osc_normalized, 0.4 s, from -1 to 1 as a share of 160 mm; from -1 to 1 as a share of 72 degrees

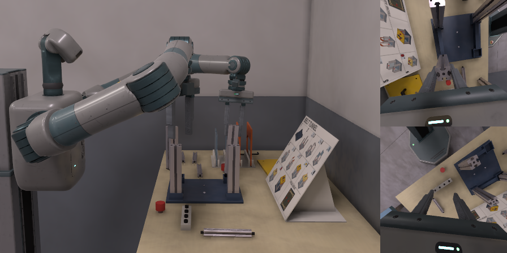R 474 -98 277, 0 0 -100, 68 73 0, 64. L 664 245 204, -7 -7 -100, -100 1 7, 40. Base. Camera 519 -1511 580, -1 98 -20, 100 1 0

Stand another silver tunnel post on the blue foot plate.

[0.000, 0.000, 0.000, 0.000, 0.000, 0.000, 0.00, -0.005, 0.002, -0.053, -0.003, 0.009, 0.000, 0.53, 0.000, 0.000, 0.000]
